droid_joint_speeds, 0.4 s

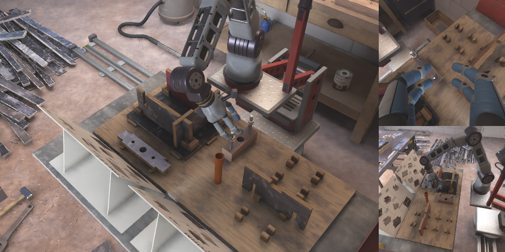R joints -19 23 99 31 79 -41, 693 274 1082, -43 38 -82, 66 75 0, 39, tips 18 -28 147, 18 28 146, -18 28 147, -18 -28 147. Torso joints 399. Camera 1382 783 1984, -48 -49 -73, -70 71 -2

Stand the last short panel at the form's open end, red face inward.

[-0.38, 0.03, -0.09, 0.11, -0.63, 1.11, 0.69, 0.000, 0.000, 0.000, 0.000, 0.000, 0.000, 0.000, 0.000, 0.000, 0.000, 0.000, 0.000, 0.000]
